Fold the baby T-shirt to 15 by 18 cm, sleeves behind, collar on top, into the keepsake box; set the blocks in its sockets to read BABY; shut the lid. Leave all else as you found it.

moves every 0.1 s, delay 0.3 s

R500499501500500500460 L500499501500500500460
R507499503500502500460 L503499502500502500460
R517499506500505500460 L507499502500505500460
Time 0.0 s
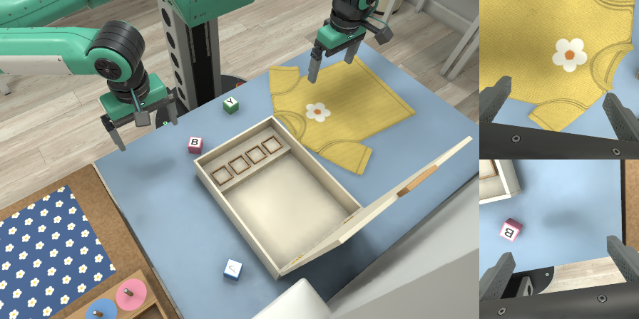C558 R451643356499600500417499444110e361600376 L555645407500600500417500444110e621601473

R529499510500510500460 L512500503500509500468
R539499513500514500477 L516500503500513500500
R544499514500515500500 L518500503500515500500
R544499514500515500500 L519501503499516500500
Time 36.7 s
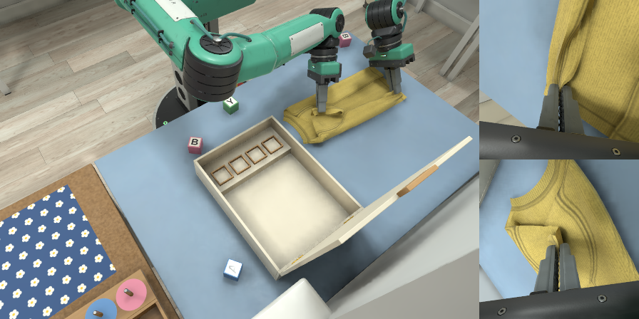C558 R555673399506581442490558581003e486605368 L610675417534580450455561566003e631618528

hold
hold
hold
R499500500
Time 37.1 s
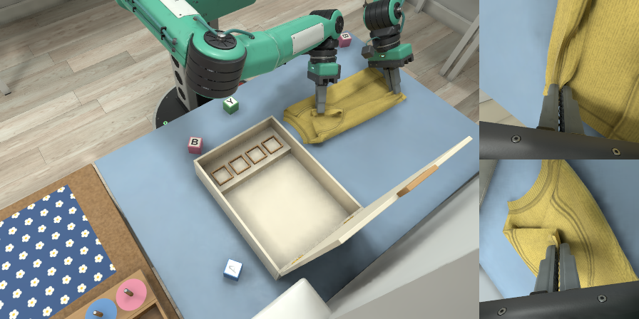C558 R554674399505581441492559580003e487604368 L610675417535579449456561565003e631618528

hold
R499500500
hold
hold
R499499501500500500514 L499499500500500500512
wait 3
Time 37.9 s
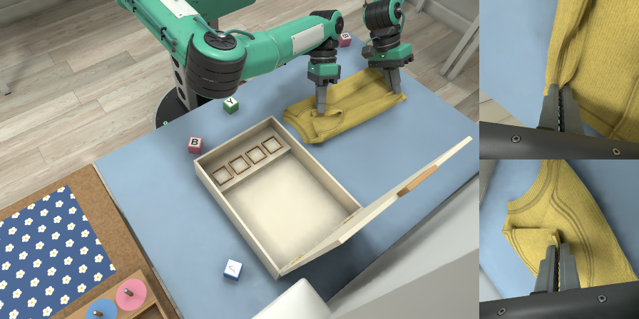C558 R554674399505581441492559580005e487604368 L610675417534579449456561565004e631618528

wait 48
R499499503 L496499504
R499498507500501499500 L494499508
R498496511 L492497510
R497494513e507491505 L491495512
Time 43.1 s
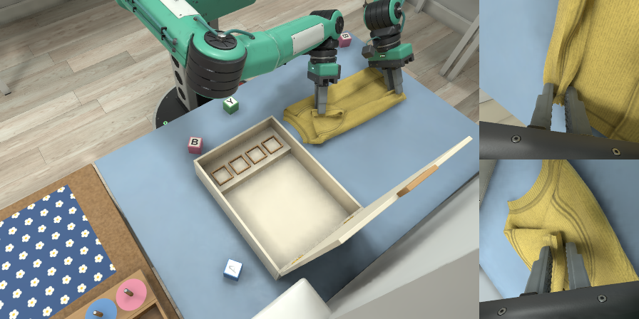C558 R555674399505581441492559580017e487604368 L610675417535579449456562565015e631618528

R497491513503500500500e506481505 L491493511503500501500e500495504
R498489512505500500500e501484501 L492491510506500503500
R497488510506500500500 L493488508507500505500
R497485509507500500500 L494485506507500505500
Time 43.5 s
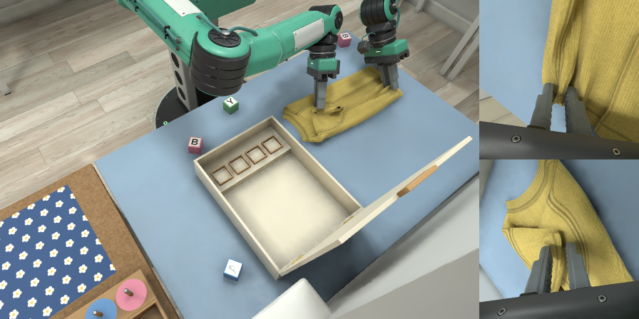C558 R554673402505581441493559581017e489602370 L608674421534579449456561565015e631617531

R496485510508500501500 L496485505508500505500
R496485511509500501500 L497485503508500506500
R497486510510500501500 L498486502508500506500
R497487509511500501500 L499487502509500506500
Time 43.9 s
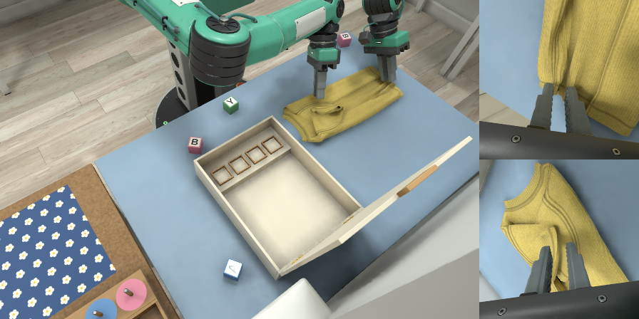C558 R554668407505585448493553585017e489597370 L605670425530585456453553570015e631614531

R496487509511500501500 L499486503509500506500
R496487509510500500500 L499486503508500506500
R496486510510500500500 L500486503508500506500
R496486509510500501500 L501486502509500505500
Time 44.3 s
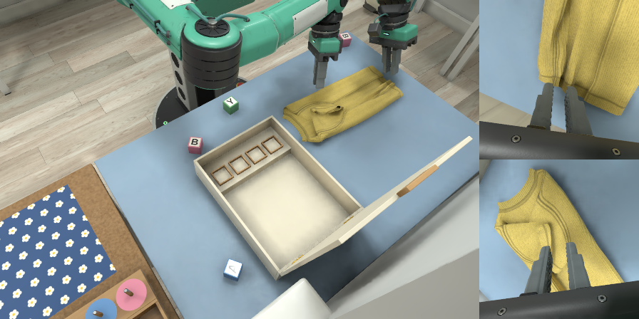C558 R552662412503593463492538592017e485597367 L604663426521593469448538577015e632611528

R497489506508500501500 L501488501507500504500
R497492504506500500500 L500492501505500503500
R498495503503500500500 L500495501
hold
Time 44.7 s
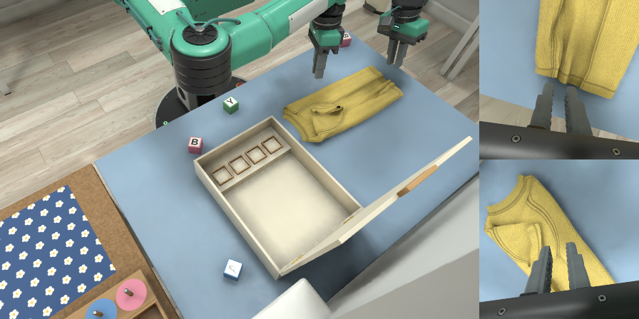C558 R551657416503597476492525597017e482598365 L605658427514597480446525580015e632608524

L499499501500500500500
hold
R499500500500499500517 L499499500500500500515
R499500497501496500500 L500499499500503500500
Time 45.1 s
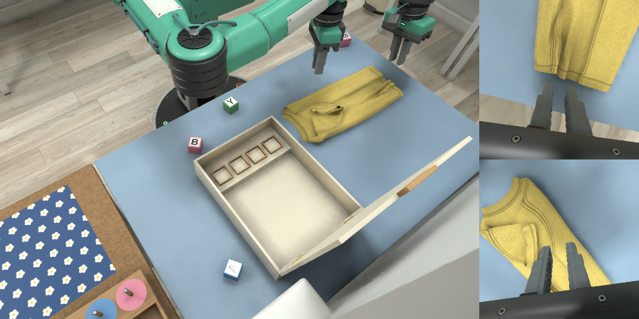C558 R551654417502598483492517598017e480598364 L605655428510598486445517582015e632607522

R501499494501493501500 L501499498501507500500
R502499491501489501500 L502499497502511501500
R503500489502485501500 L503499496503514501500
R503501488502484501500 L503499496503515501500e500498493
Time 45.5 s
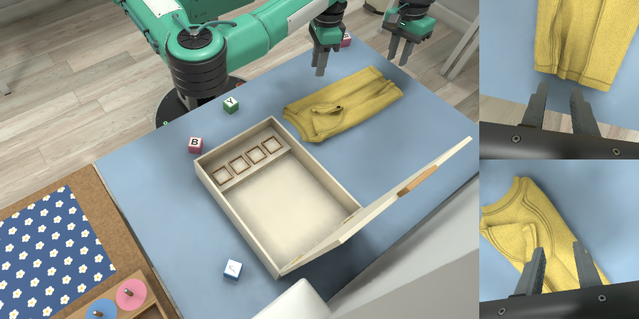C558 R551654417502599483489517598034e480599364 L606655427509599486446517583030e632607523

R503501488502484501500 L502499496503515501500e500496492
R503501488502484501500 L502499496503515501500
R503502489502484501500 L503499496503515502500
R503502489502484502500 L503499497503515502500
